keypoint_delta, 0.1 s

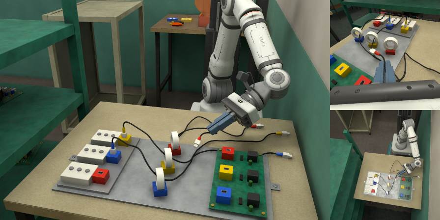R 132 445 761, -82 48 -30, -34 0 94, 3. Base. Camera 519, 0 45 89, 100 0 0

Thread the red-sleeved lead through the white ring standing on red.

R501499496496502513501502505 B500500500
